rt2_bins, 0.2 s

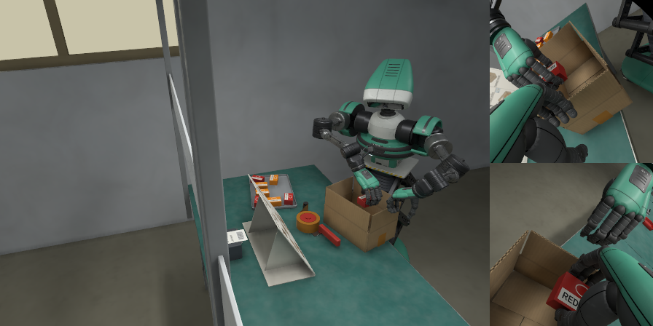R 536 176 203, -9 2 -100, 27 96 -1, 40, tips 15 18 124, 21 74 125, 4 73 125, -13 72 122, -29 71 109. L 567 323 217, 1 0 -100, 25 97 0, 40, tips 15 -19 124, 21 -74 126, 4 -74 125, -12 -75 121, -27 -77 110. Base. Camera 1767 699 1021, -62 -64 -45, -70 71 -5

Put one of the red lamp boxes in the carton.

0 128 130 84 127 128 129 189 128 128 128 128 128 128 128 128 128 128 128 128 128 128 128 128 128 128 128 128 128 148 128 128 128 128 128 128 128 128 128 128 128 128 128 128 128 128 128 128
